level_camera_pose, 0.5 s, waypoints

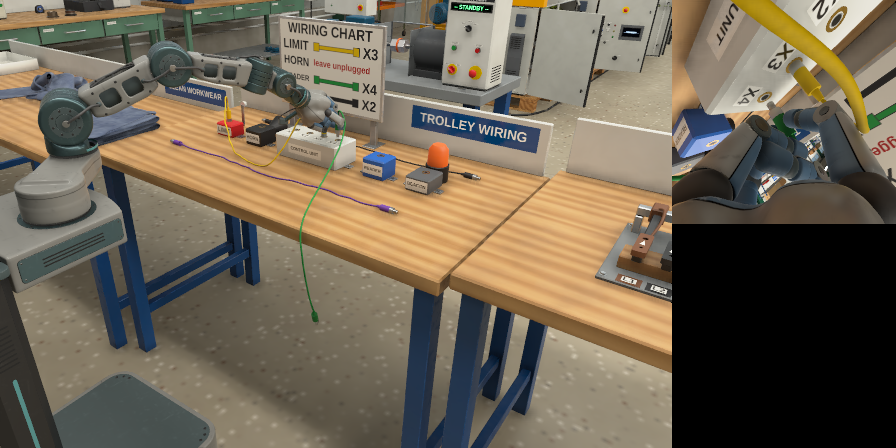R 1 492 1597, 57 61 55, 41 -79 46, 0, tips 0 22 127, 12 0 155, 0 -18 95, -17 0 157. Base. Camera 1468, 0 46 89, 100 0 0
R500623649557561555541421546000t500500500i500500500m500500500r500500500 B500500500

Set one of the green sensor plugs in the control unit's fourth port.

R500626649559561553541421545000t500506493i482500489m500494502r520500488
